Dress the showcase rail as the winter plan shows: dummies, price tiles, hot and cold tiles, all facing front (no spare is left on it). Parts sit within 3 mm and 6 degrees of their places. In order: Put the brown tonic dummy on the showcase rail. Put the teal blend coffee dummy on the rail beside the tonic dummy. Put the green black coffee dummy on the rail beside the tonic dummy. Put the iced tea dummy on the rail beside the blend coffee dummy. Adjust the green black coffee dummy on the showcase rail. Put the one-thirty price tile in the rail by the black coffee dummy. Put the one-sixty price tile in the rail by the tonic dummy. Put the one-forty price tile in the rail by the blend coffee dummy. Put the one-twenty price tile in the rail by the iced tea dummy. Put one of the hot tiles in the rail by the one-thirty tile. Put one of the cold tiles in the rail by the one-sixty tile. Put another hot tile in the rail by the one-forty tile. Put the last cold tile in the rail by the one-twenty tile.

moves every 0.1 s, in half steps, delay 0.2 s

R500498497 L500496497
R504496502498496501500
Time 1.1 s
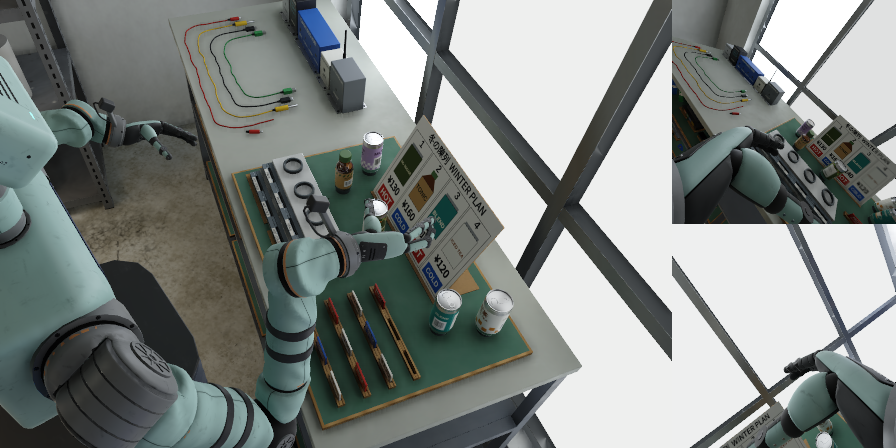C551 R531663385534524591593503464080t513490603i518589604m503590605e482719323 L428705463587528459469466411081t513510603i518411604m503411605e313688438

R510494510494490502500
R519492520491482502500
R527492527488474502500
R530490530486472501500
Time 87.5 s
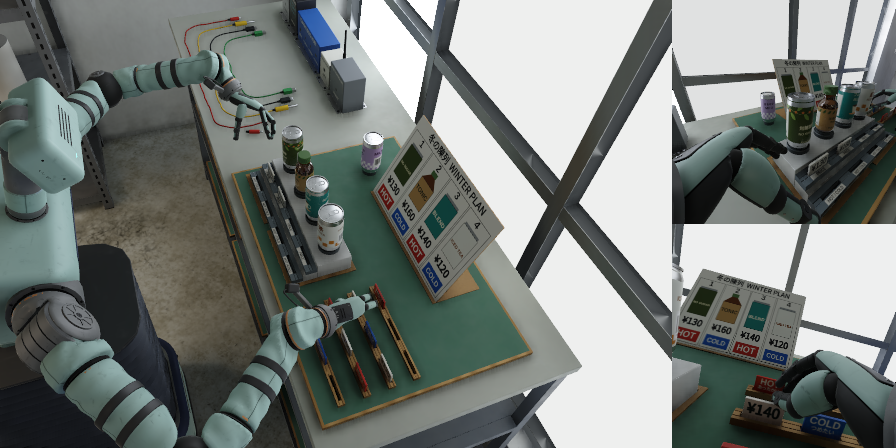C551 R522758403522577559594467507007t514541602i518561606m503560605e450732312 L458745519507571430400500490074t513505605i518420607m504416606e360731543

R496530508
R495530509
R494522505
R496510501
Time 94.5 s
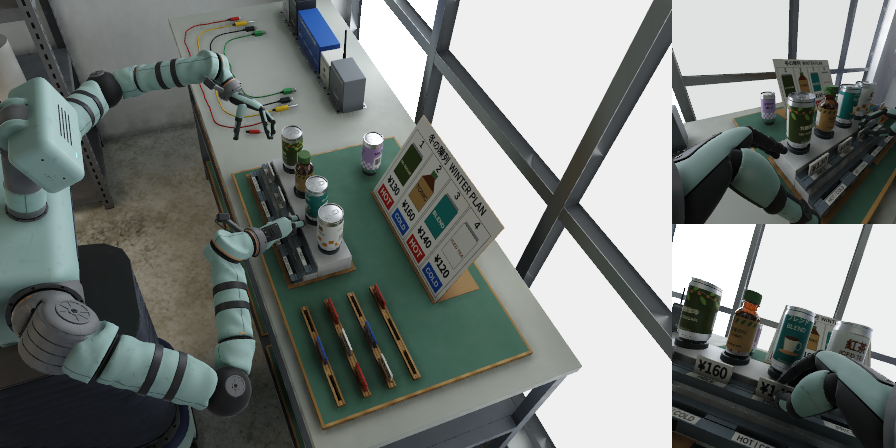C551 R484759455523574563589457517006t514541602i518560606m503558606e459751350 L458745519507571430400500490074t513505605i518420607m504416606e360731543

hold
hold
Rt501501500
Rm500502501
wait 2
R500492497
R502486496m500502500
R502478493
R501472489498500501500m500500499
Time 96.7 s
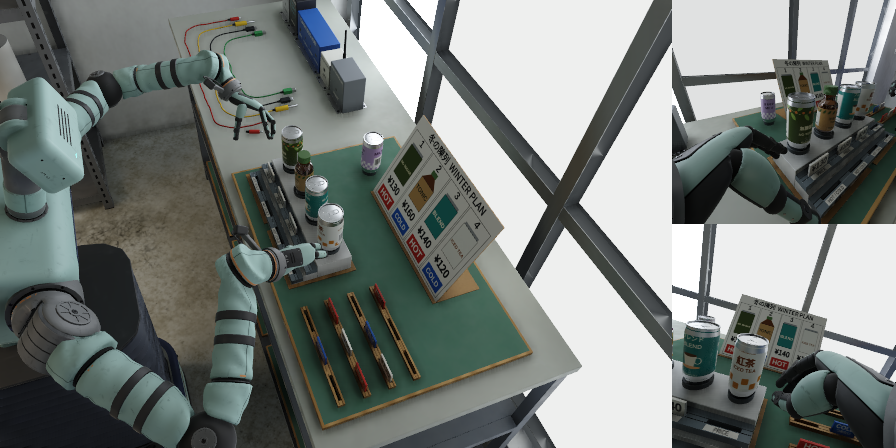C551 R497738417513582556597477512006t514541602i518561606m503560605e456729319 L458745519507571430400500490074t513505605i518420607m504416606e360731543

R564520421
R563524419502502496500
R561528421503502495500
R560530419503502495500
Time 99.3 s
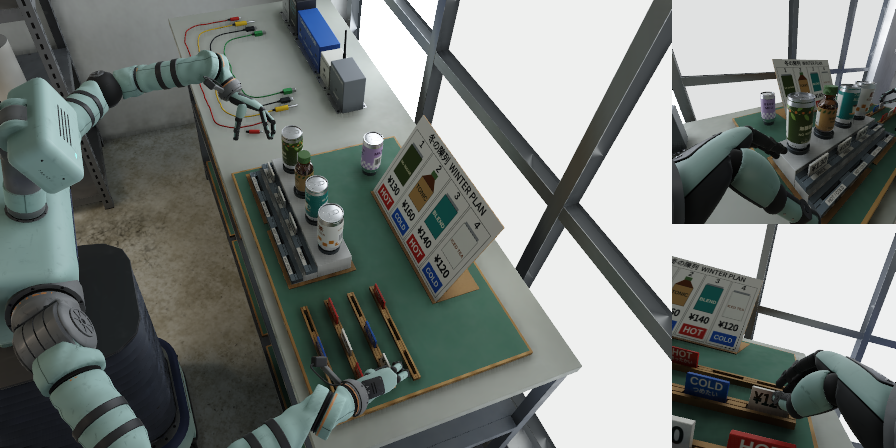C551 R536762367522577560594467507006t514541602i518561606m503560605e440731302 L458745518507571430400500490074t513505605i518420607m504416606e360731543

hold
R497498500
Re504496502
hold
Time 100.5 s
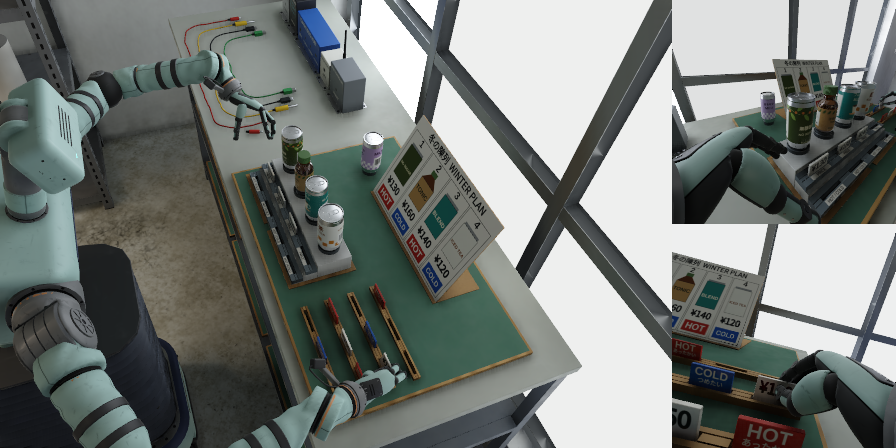C551 R535765368522577560594467507000t516547599i518559606m503559605e440732302 L458745518507571430400500490074t513505605i518420607m504416606e360731543

Ri500496500
Ri500496499
hold
hold
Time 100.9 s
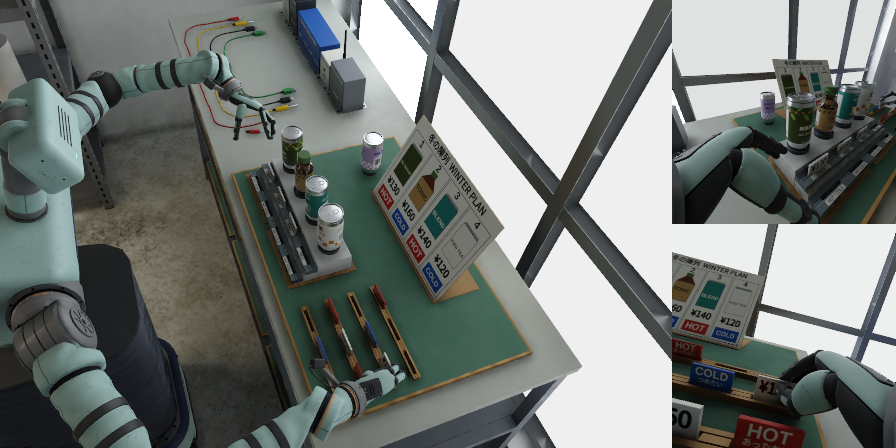C551 R535765368522577560594467507000t516549598i518560606m504559606e440732302 L458745518507571430400500490074t513505605i518420607m504416606e360731543

R498492501
R498484501
R494470502499500498500
R488456507
R466454528497500497500
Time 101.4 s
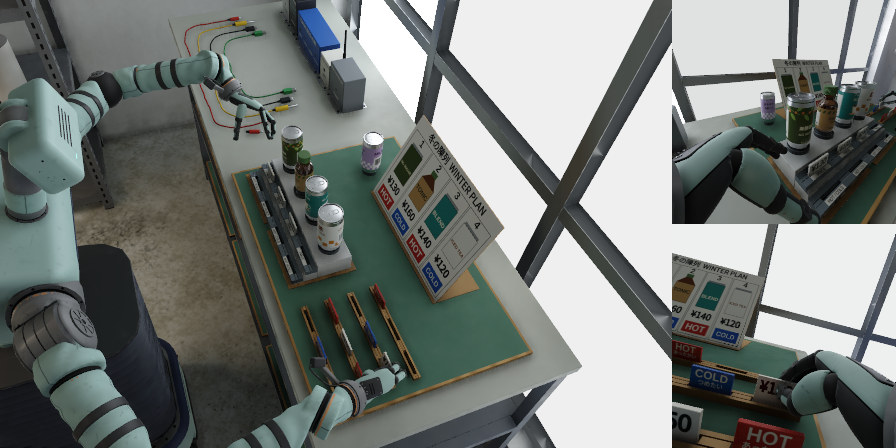C551 R535763368522577560594467507000t516549598i518560605m504559606e440731302 L459745518507571430400500490074t513505605i518420607m504416606e360731543

R444458549496498495500
R433468566498498494500
R428480576498500494500
R431488580496500493500
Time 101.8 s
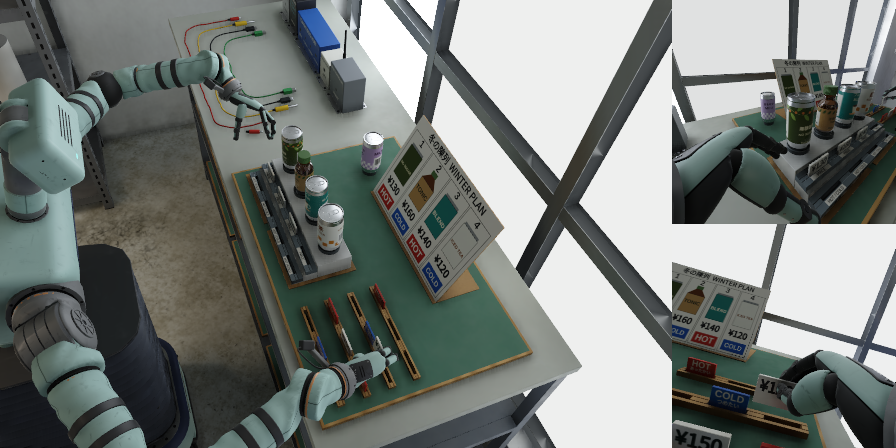C551 R529755374524578558593465508000t516550597i518560605m504560606e439727299 L458745518507571430400500490074t513505605i518420607m504416606e360731543

R438490585496498493500
R442490590496498493500
R444490593496498493500
R449490592496498493500
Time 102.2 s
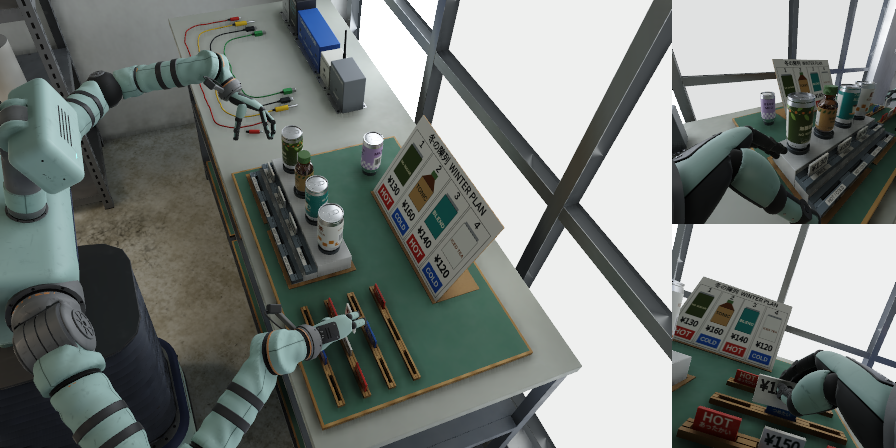C551 R514752391528578556591461509000t516550597i518560605m504560606e439739303 L458745518507571430400500490074t513505605i518420607m504416606e360731543

R452490592495498494500
R451492595495498494500
R453492594496500493500
R455496584498500494500
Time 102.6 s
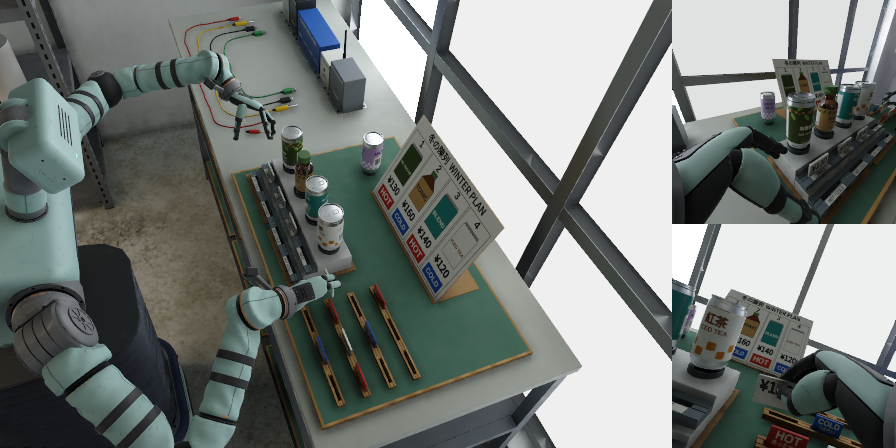C551 R503751412532578554589456511000t516550597i518560605m504560606e446750318 L458745518507571430400500490074t513505605i518420607m504416606e360731543

R459502573498498494500
R471510550e505518553
R483514530497500497500e501510530
R492508512
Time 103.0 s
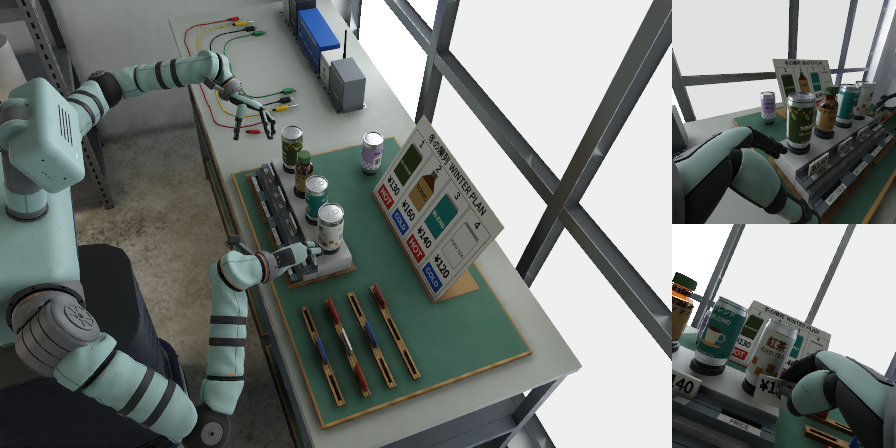C551 R494750431536578552587452513000t516550597i518560605m504560606e451759337 L458745519507571430400500490074t513505605i518420607m504416606e360731543

hold
R500498497
R500498497
hold
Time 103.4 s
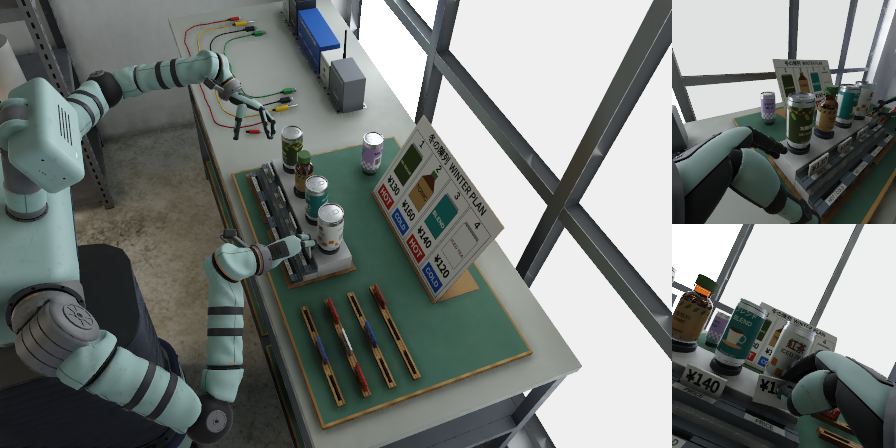C551 R492753435537578551586451513000t516550597i518560605m504560606e451761341 L458745519507571430400500490074t513505605i518420607m504416606e360731543

R496504495500496503500
R495512491501494504500
R496512493
R497508497501498502500
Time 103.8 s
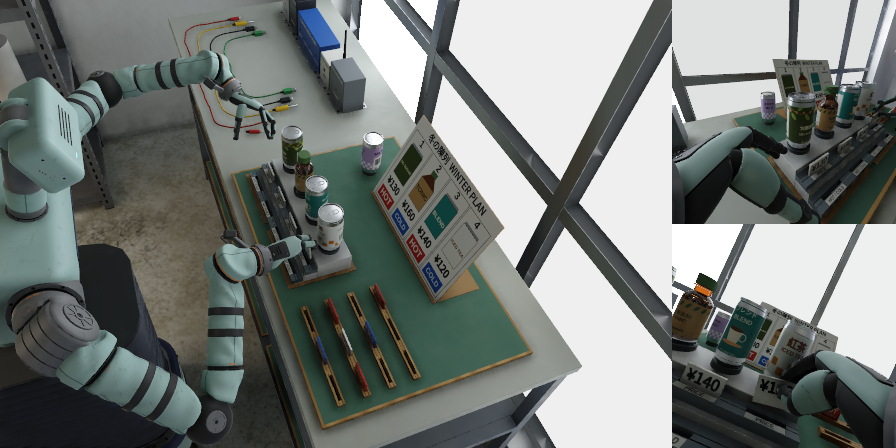C551 R492753435535578551586452515000t516550597i518560605m504560606e451761341 L458745519507571430400500490074t513505605i518420607m504416606e360731543

R497508500
R497508500504500502500
R499508498509500505500
R502508496514500507500
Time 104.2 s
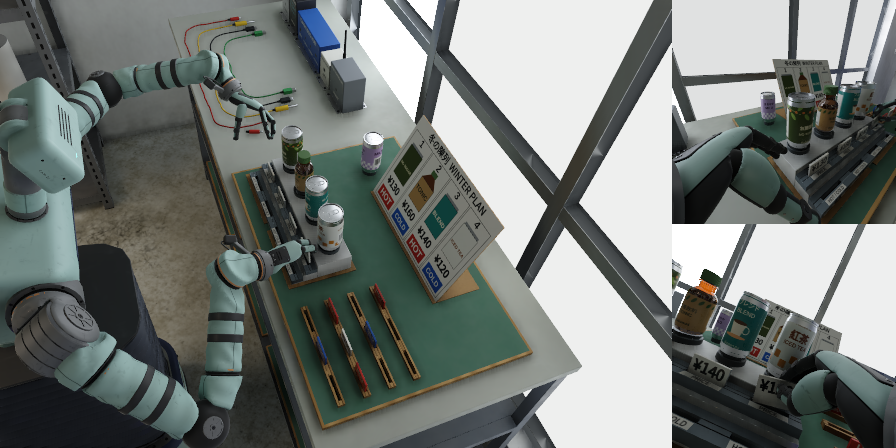C551 R491756434533579552587453516000t516550597i518560605m504560606e449761339 L458745519507571430400500490074t513505605i518420607m504416606e360731543

R502506493518500509500
R502504493520500509500
R501502494
R500500497504500502500m499500500
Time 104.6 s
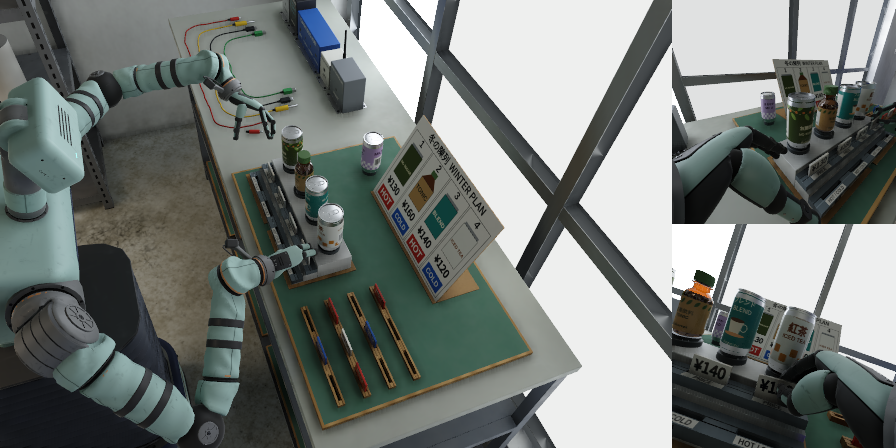C551 R491758434529575560589456512000t516550597i518560605m504560606e447764336 L458745519507571430400500490074t513505605i518420607m504416606e360731543

Rm499499500
hold
Rt498492504i500499500m499500500
Ri500499500
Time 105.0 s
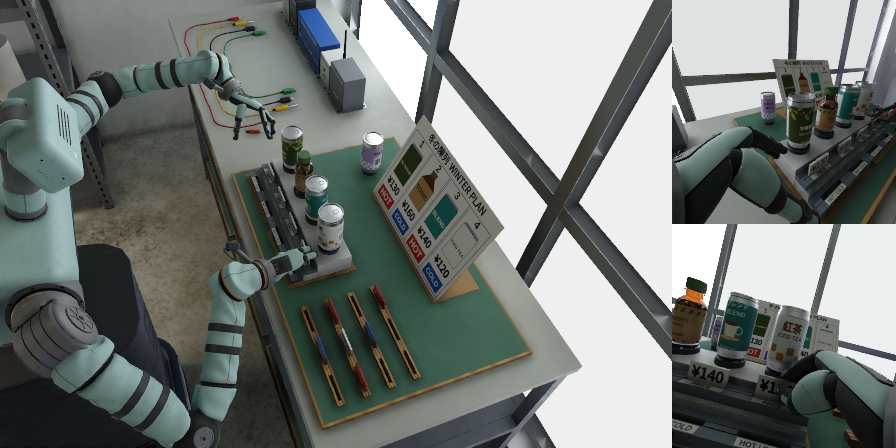C551 R491758434527572564590457509000t516550597i518560605m504560605e445765335 L458745519507571430400500490074t513505605i518420607m504416606e360731543

Rt498492504i500499500
R500500497t498491504i500501500
Rt499496502i500501500m500501500
Rt500499500
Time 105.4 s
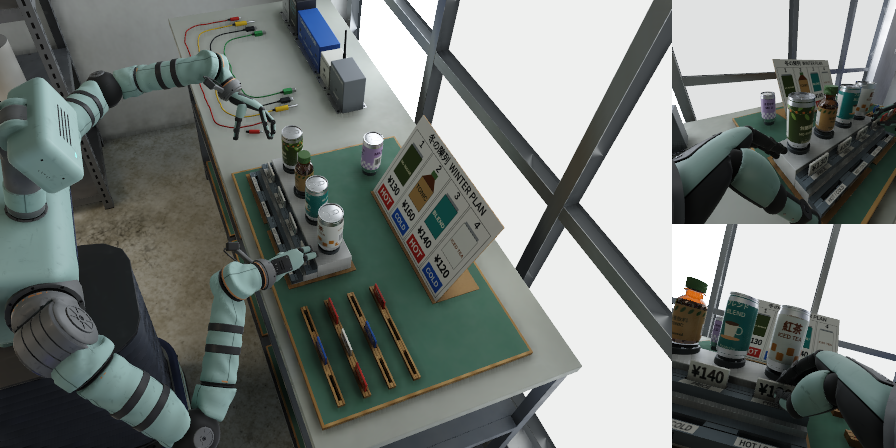C551 R491759434527572564590457509004t514543601i518559605m504559605e445765335 L458745519507571430400500490074t513505605i518420607m504416606e360731543

Rt501502499
hold
hold
Rt500501500
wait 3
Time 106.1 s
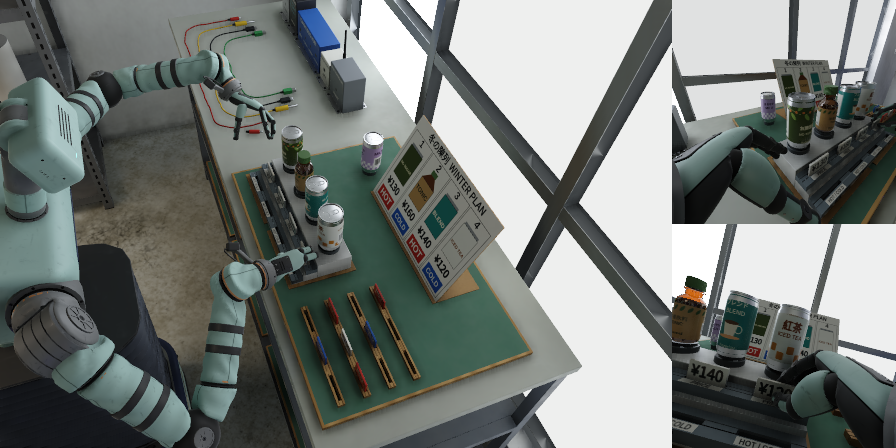C551 R492759434527572564590458509006t514541602i518560605m504559605e445765335 L458745519507571430400500490074t513505605i518420607m504416606e360731543

hold
R500498497e506492498
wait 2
R499494496
R501488494
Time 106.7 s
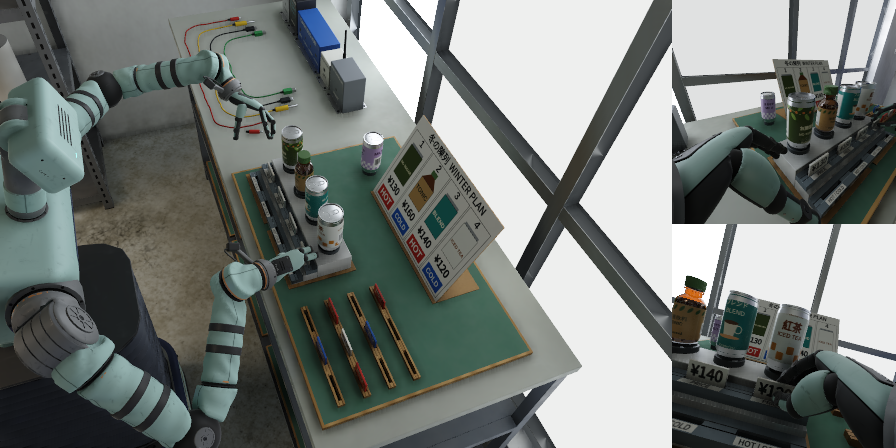C551 R492759434527572564590458509006t514541602i518560605m504559605e446764335 L458745519507571430400500490074t513505605i518420607m504416606e360731543

R502478493
R504472489
R510472474498502501500
R519480453497502503500
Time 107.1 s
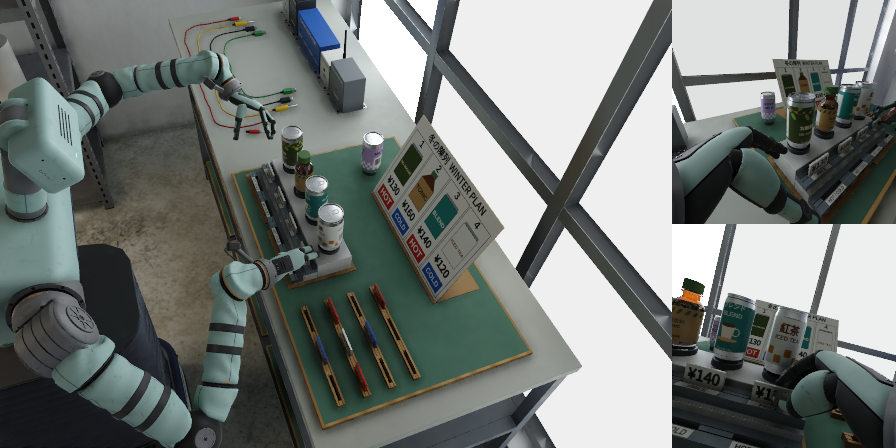C551 R492756433527572564590458509007t514541602i518560605m504560605e447762334 L458745519507571430400500490074t513505605i518420607m504416606e360731543

R529494432497502505500
R536506421495502507500e489458431
R540510417495504507500t500501499e487452431
R541510414495504507500e483454436
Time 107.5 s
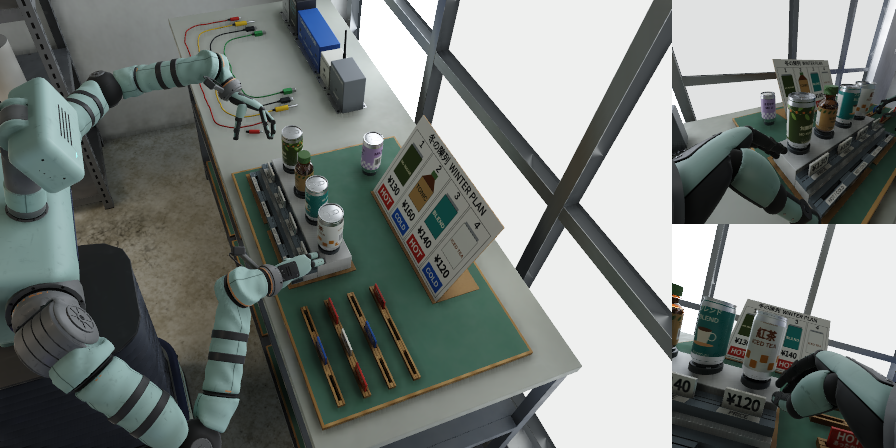C551 R496754424526574562591460509007t514541602i518560605m504560605e447758326 L458745519507571430400500490074t513505605i518420607m504416606e360731543

R536506421497502505500
R532502432497502505500
R525504448
R516508466498502501500
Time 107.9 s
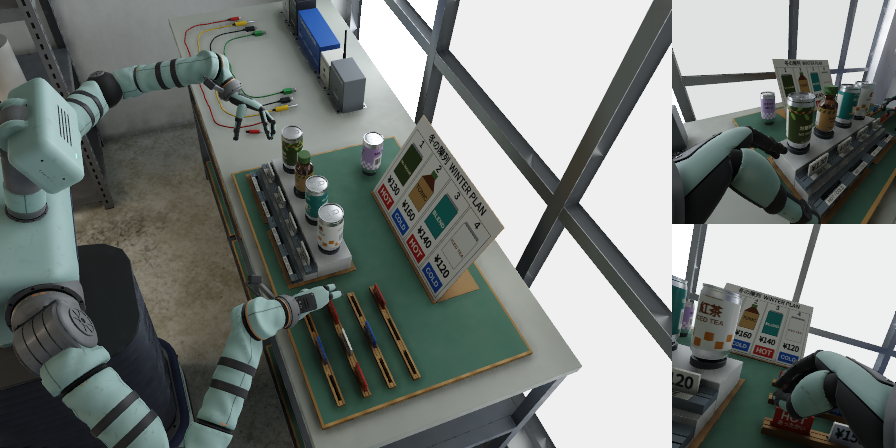C551 R505756406524577559593465508006t514542601i518560605m504560605e443748311 L458745519507571430400500490074t513505605i518420607m504416606e360731543

R507504484
R501500494
hold
hold
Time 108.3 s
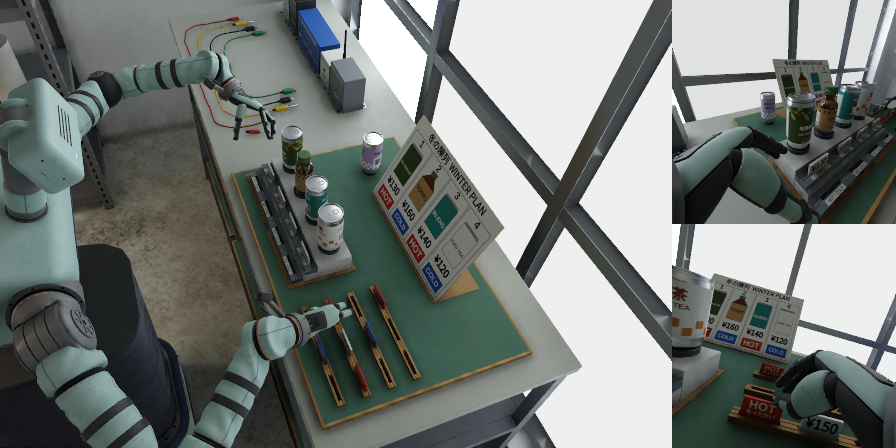C551 R509758398523578558594467508006t514542601i518560605m504560605e440743307 L458745518507571430400500490074t513505605i518420607m504416606e360731543

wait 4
R498496501
hold
R497498500
hold
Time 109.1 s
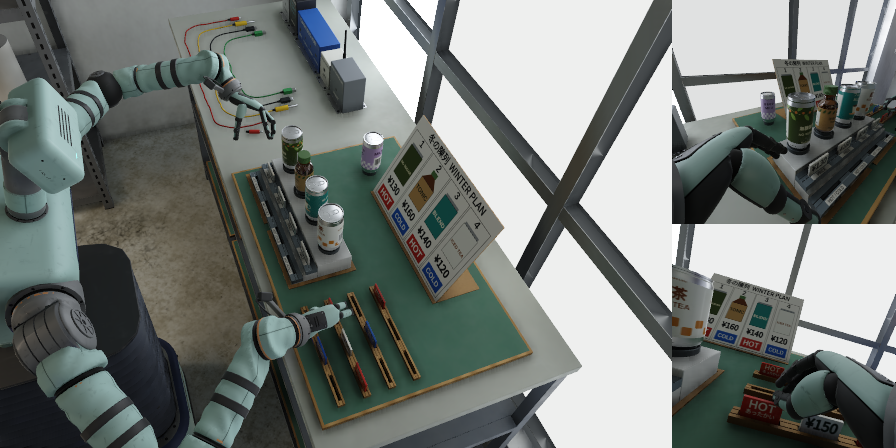C551 R509758398523578558594467508006t514542601i518560605m504560605e440744307 L458745518507571430400500490074t513505605i518420607m504416606e360731543

R497506503
R496522508
R495530509
R495524507
R495514504
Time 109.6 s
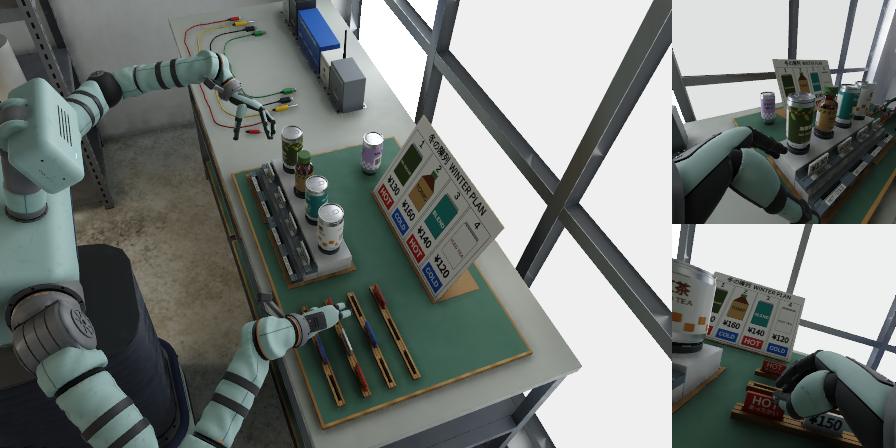C551 R509761399523578558594467508006t514542601i518560605m504560605e440746308 L458745518507571430400500490074t513505605i518420607m504416606e360731543

R496506501
hold
hold
hold
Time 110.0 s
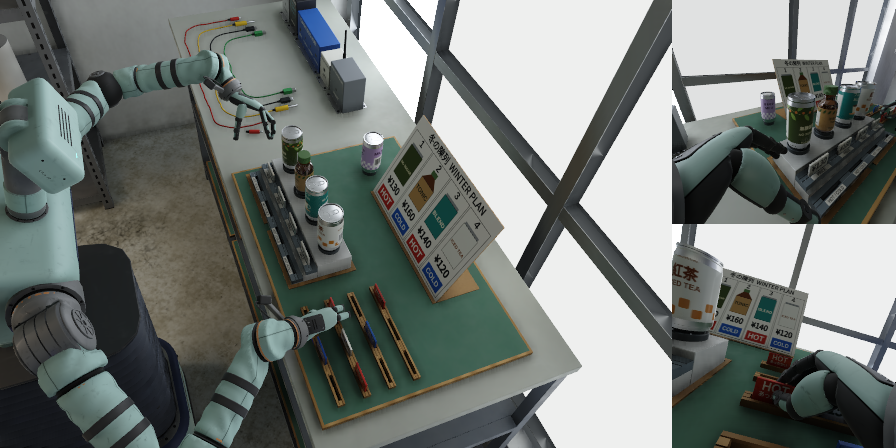C551 R508765400523578558594467508006t514542601i518560605m504560605e439749309 L458745518507571430400500490074t513505605i518420607m504416606e360731543

Rt502508496i500497500m500499500
hold
R499496498t502508495i500497500
Rt501508495i499496500
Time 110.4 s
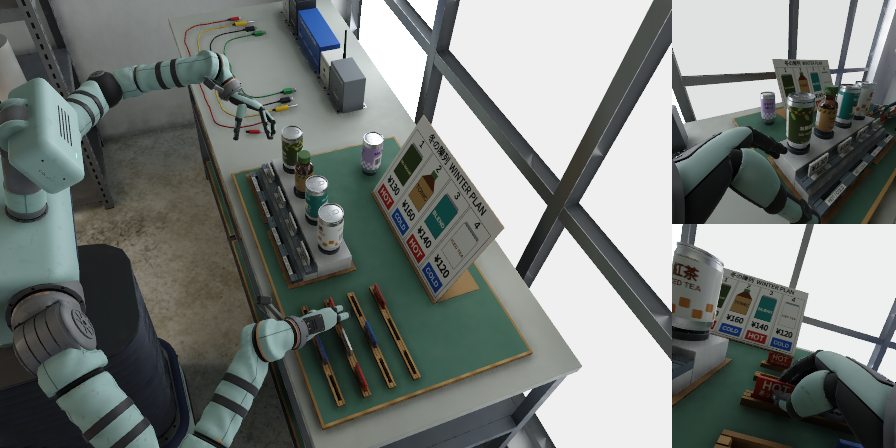C551 R508765400523578558594467508004t515543600i518560605m504560605e439749309 L458745519507571430400500490074t513505605i518420607m504416606e360731543

Rt501508495i499496499
Rt501508495i499495499
Rt501508495m500498500
Ri500496500
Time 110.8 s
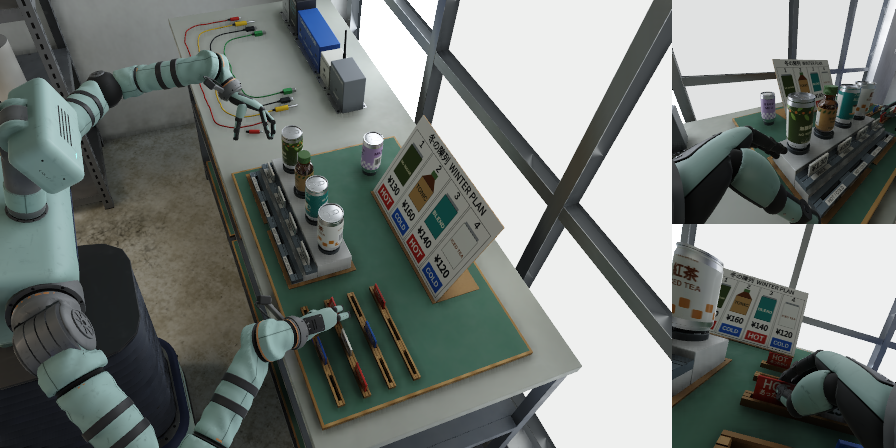C551 R508765400523578558594467508000t516548597i518559606m504559605e439749309 L458745518507571430400500490074t513505605i518420607m504416606e360731543

Rm499497499
hold
hold
R500492500
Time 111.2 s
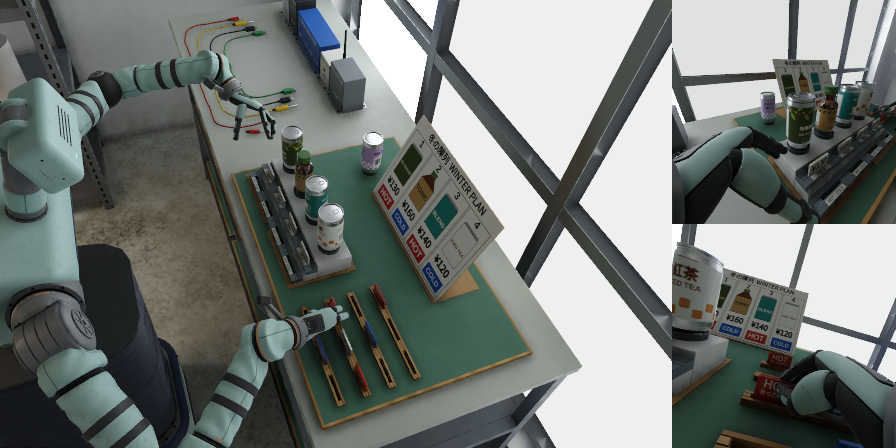C551 R508765400523578558594467508000t516549597i518560606m503559606e439749309 L458745519507571430400500490074t513505605i518420607m504416606e360731543

R500486500
R496472501
R491458508
R476454528
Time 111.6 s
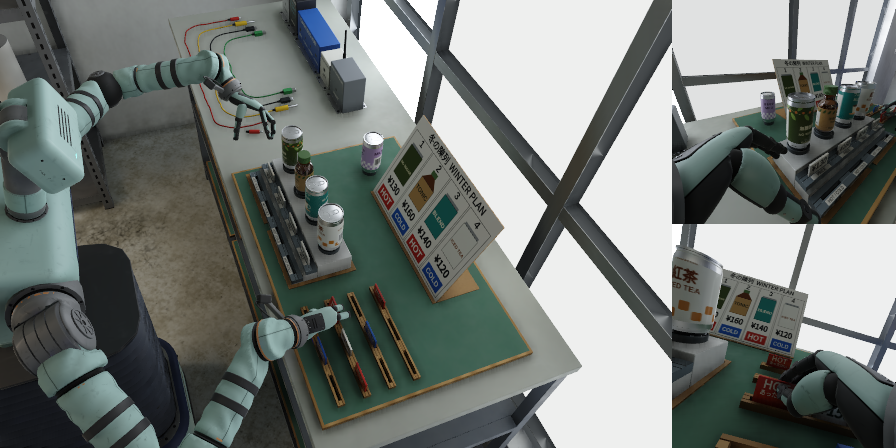C551 R508763400523578558594467508000t516549597i518560606m502559605e440749309 L458745519507571430400500490074t513505605i518420607m504416606e360731543

R460454549497498500500e531498531
R450462565e537508548
R443472576e535524564
R441480580e533532577
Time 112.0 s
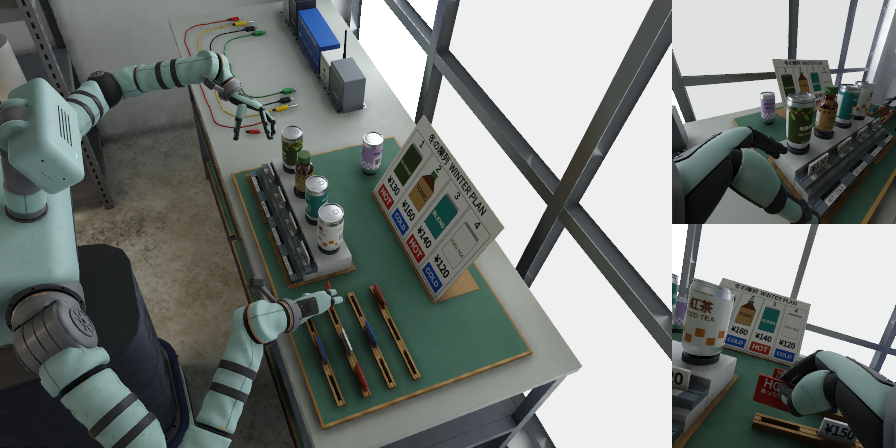C551 R504755406523579557594467508000t516550597i518560606m502559605e444747312 L458745518507571430400500490074t513505605i518420607m504416606e360731543

R443482581499500498500e532530585
R445486581497498497500e528530594
R448490585497498497500e522528599
R449492586499500496500e516524604
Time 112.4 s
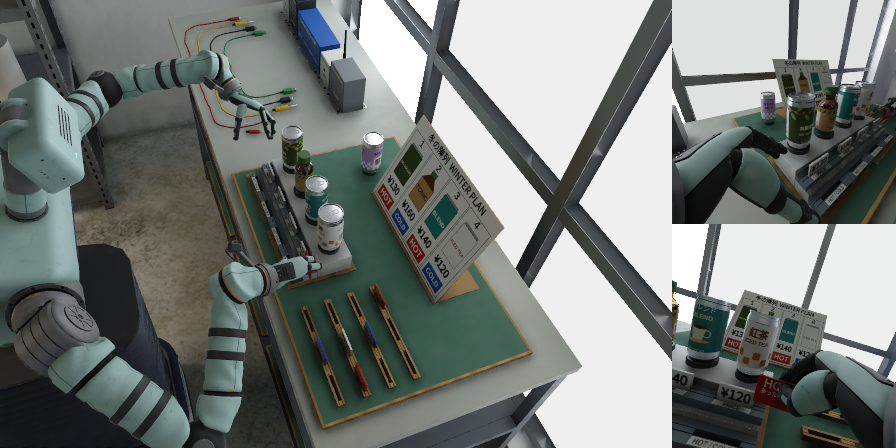C551 R492750424523579556594466509000t516550597i518560606m502559605e451752328 L458745519507571430400500490074t513505605i518420607m504416606e360731543

R449494586498500494500e509520605
R452496586496498495500e502516602
R455498587496498495500e496508599
R458500587498498494500e491502596
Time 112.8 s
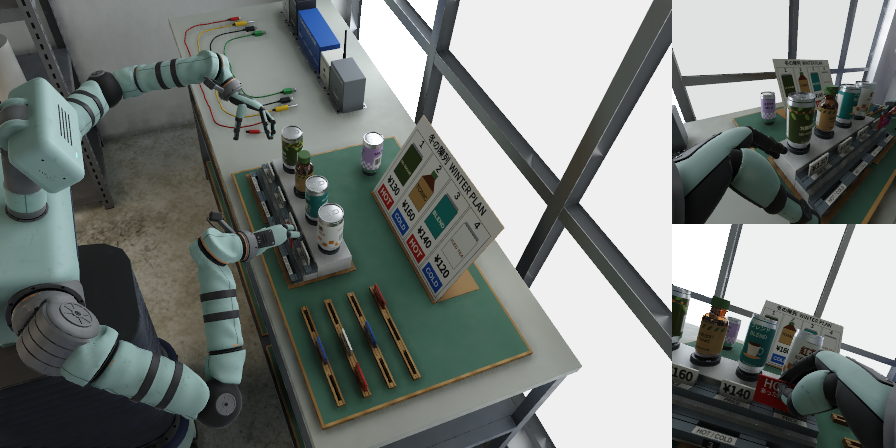C551 R481749443526579555592463510000t516550597i518560606m502559605e455758351 L458745519507571430400500490074t513505605i518420607m504416606e360731543

R459502588498498494500e488498593
R462506589496500493500e486490590
R462506589498500491500e484484584
R462508589498500491500e480480579
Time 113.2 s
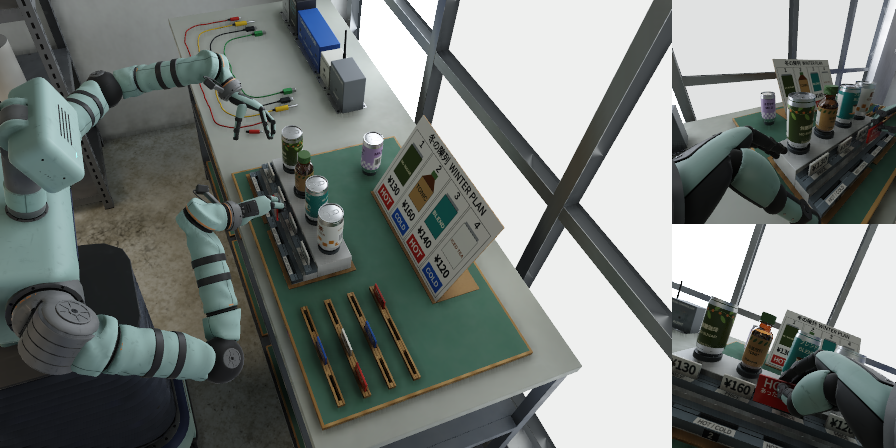C551 R471750466529580552591459512000t516550597i518560606m502559605e452759378 L458745519507571430400500490074t513505605i518420607m504416606e360731543

R465514586496498493500e479478575
R471516578496498493500e480478566
R477518566498500494500e481480555
R487518544499500496500
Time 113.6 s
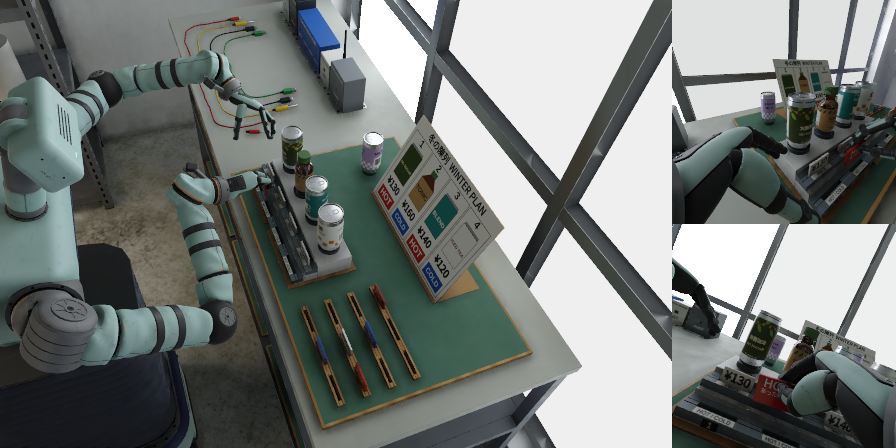C551 R464753484534580550588454513000t516550597i518560606m502559605e448756391 L458745519507571430400500490074t513505605i518420607m504416606e360731543

R495516525500498497500
R498510510
hold
hold
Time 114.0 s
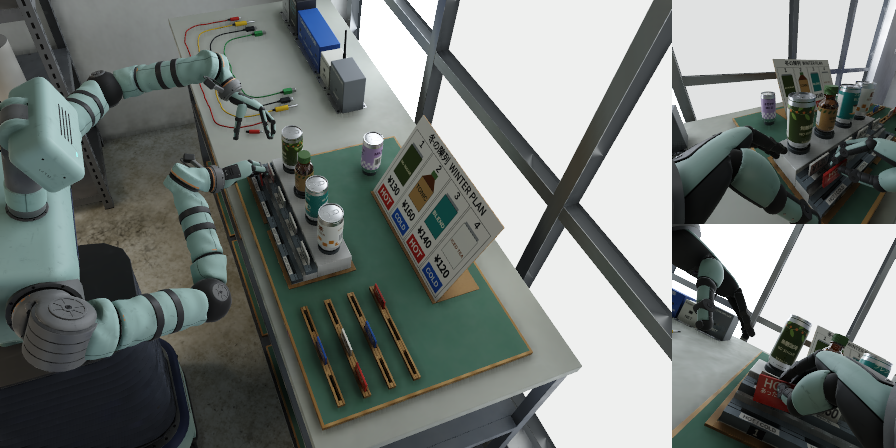C551 R460757495537579549586451514000t516550597i518560606m502559605e444753400 L458745519507571430400500490074t513505605i518420607m504416606e360731543

hold
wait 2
R501496494
hold
hold
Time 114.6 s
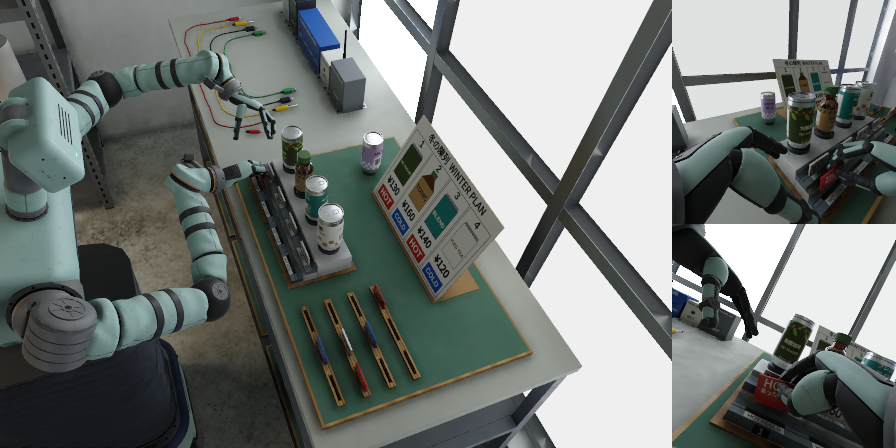C551 R460758495536579549586451515000t516550597i518560606m502559605e444753400 L458745519507571430400500490074t513505605i518420607m504416606e360731543

hold
R496502495500490503500
R494506492501480507500
R496508493499484506500
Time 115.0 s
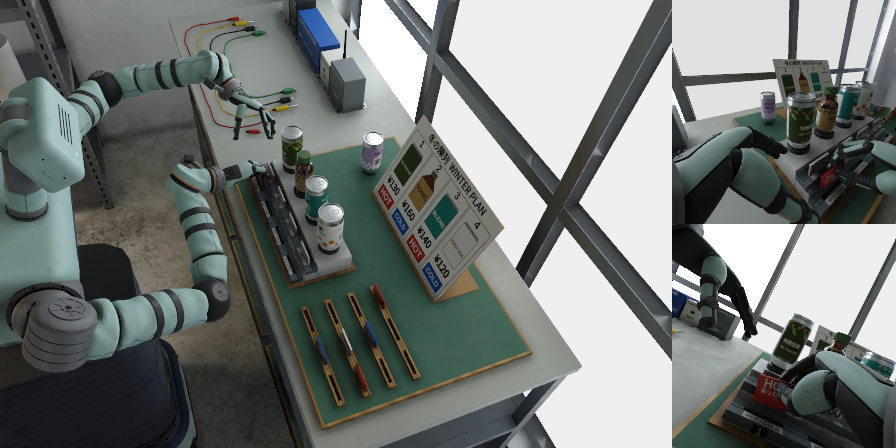C551 R460758495534579550586452517000t516550597i518560606m502559605e445753399 L458745519507571430400500490074t513505605i518420607m504416606e360731543

R499508496500494503500
R499506498501498502500
R497506500504500502500
R499508498511500504500e504502492
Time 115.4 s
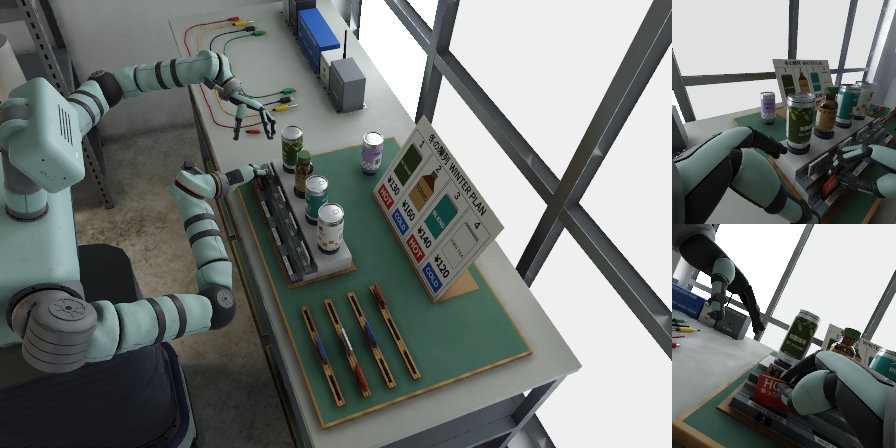C551 R460761494528580552586455524000t516550597i518560606m502559605e447753396 L458745519507571430400500490074t513505605i518420607m504416606e360731543

R501510494516500507500e506504485
R501506492518500509500
R501502492518500509500
R501500494512500505500
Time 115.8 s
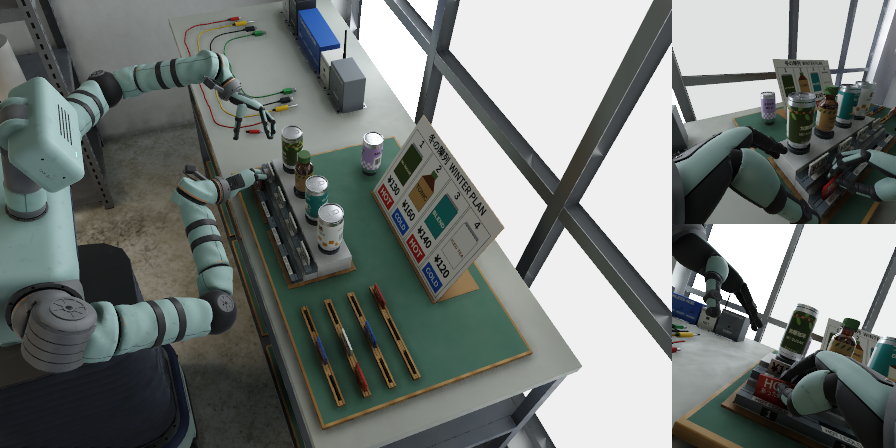C551 R460763494524576561588456519000t516550597i518560606m502559605e448755392 L458745519507571430400500490074t513505605i518420607m504416606e360731543

R500498497
hold
hold
Rt498492504i500499500m500499500
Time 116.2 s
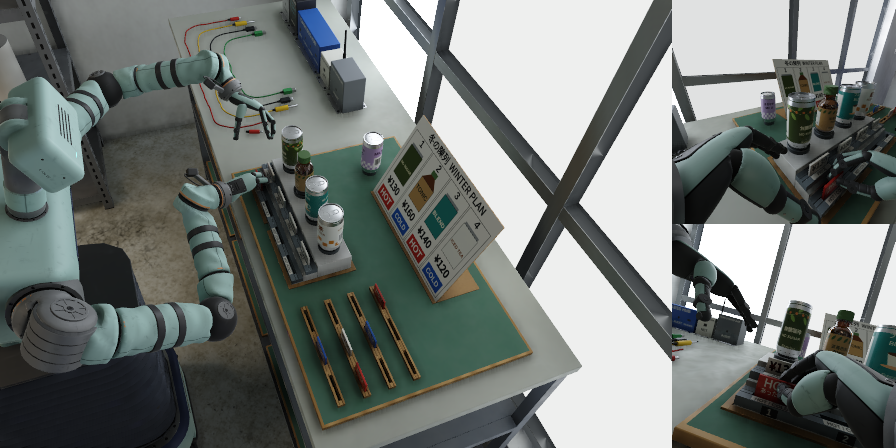C551 R460763494523573565589458517000t516550597i518560606m502559605e448756391 L458745519507571430400500490074t513505605i518420607m504416606e360731543

Ri500499500m500499500
Rt498492504i500499500m500501500
Rt498492503i500501500
Rt499497502i500501500m500501500
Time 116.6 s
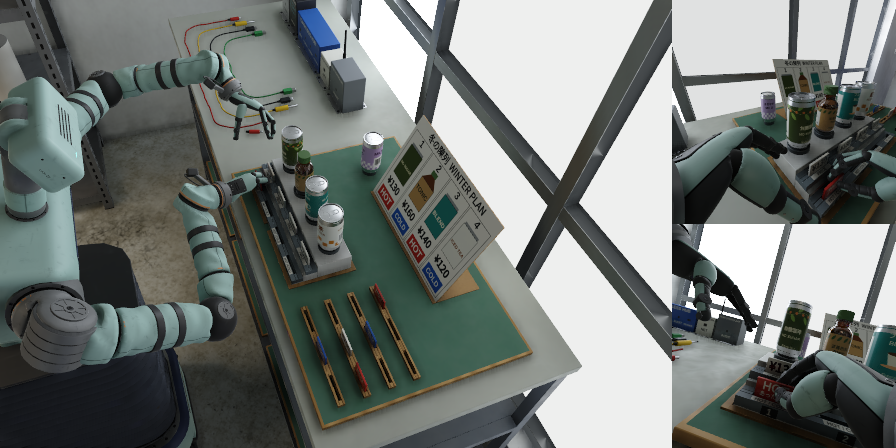C551 R460763494523573565589458517002t514544600i518560606m502558605e448756391 L458745519507571430400500490074t513505605i518420607m504416606e360731543

Rt500500501m501500500
Rt501502500
hold
hold
R500492497
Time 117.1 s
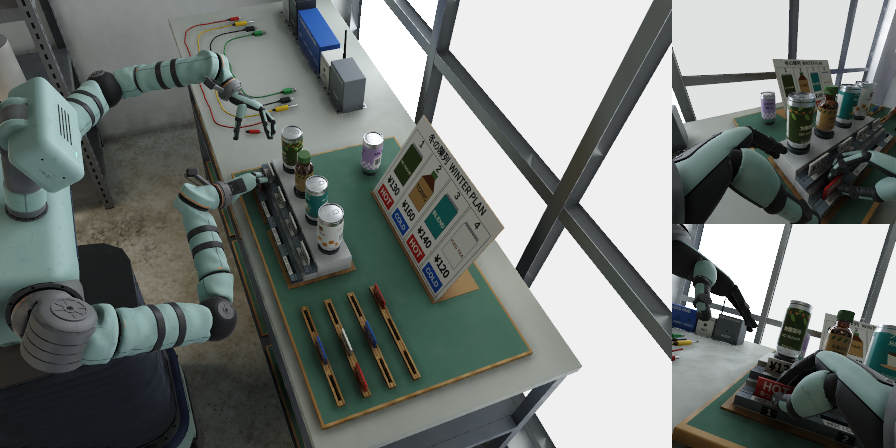C551 R460763494523573565589458517006t514541602i518560607m503559605e448756391 L458745519507571430400500490074t513505605i518420607m504416606e360731543

R500486497
R501478494
R503472487
R507466468498502501500e514496483
R512462443498504504500e519500466
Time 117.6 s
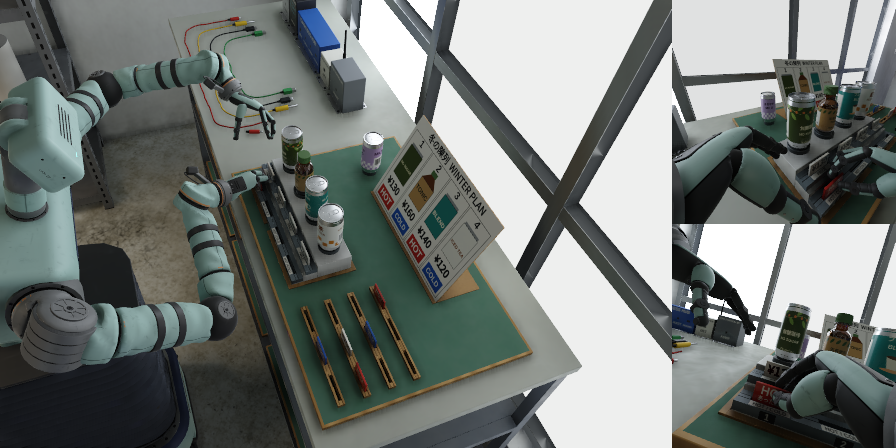C551 R460761494522573564589458517006t514541602i518560607m503559605e448755391 L458745519507571430400500490074t513505605i518420607m504416606e360731543

R520464421498504504500m500501500e521508447
R524468407497504503500e519510432
R528474399497506503500e516510425
R528478396497506505500e515506420
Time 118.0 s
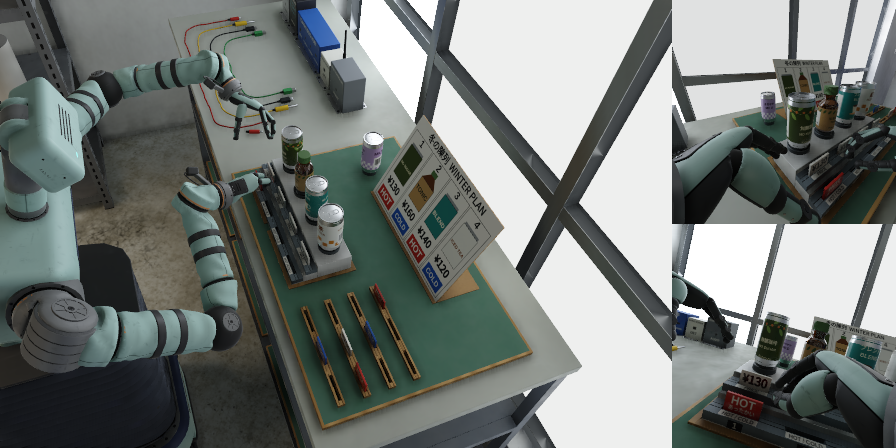C551 R463754483522574563590460515006t514541602i518560607m503560605e452756383 L458745519507571430400500490074t513505605i518420607m504416606e360731543

R528482396497506505500e514502416
R531484396497504503500e510498411
R534486397497504503500e508492406
R534490397497504503500e502486399
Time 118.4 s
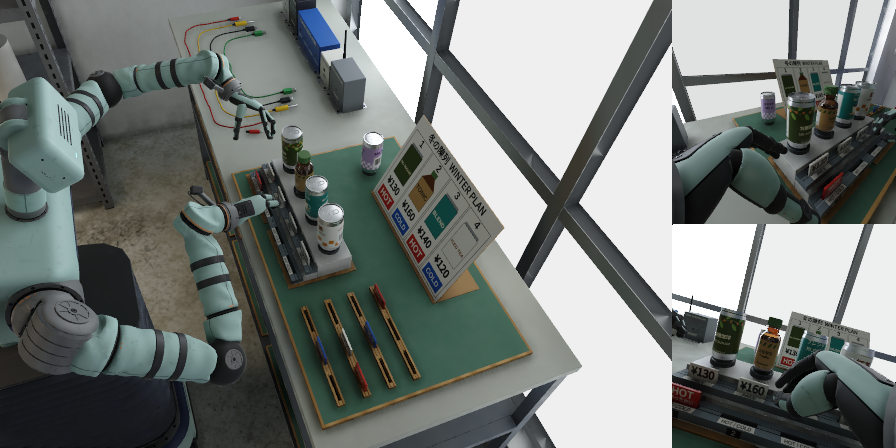C551 R470749458522576561592463513007t514541602i518560607m503560605e456758360 L458745519507571430400500490074t513505605i518420607m504416606e360731543

R535494395497504503500e494480393
R535496395498504504500e488474388
R537500397497504503500e478468386
R538502398e468462386
